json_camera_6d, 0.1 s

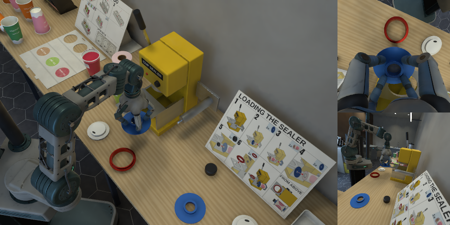R -131 28 1217, -1 62 79, -28 -76 59, 61, tips 0 -40 157, 40 0 157, 0 40 157, -40 0 157. Base. Camera 1150, 1 -62 -79
{"arm": {"position": [-0.131, 0.028, 1.217], "rotation": [-0.959, 0.218, -0.183, -0.285, -0.756, 0.590], "gripper": 0.061, "thumb": [0.000, -0.040, 0.157], "index": [0.040, 0.000, 0.157], "middle": [0.000, 0.040, 0.157], "ring": [-0.040, 0.000, 0.157]}, "base": [0.000, 0.000, 0.000]}

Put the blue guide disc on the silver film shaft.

{"arm": {"position": [-0.131, 0.015, 1.200], "rotation": [-0.962, 0.209, -0.176, -0.273, -0.758, 0.592], "gripper": 0.064, "thumb": [0.000, -0.041, 0.158], "index": [0.042, 0.000, 0.157], "middle": [0.000, 0.042, 0.157], "ring": [-0.042, 0.000, 0.158]}, "base": [0.000, 0.000, 0.000]}
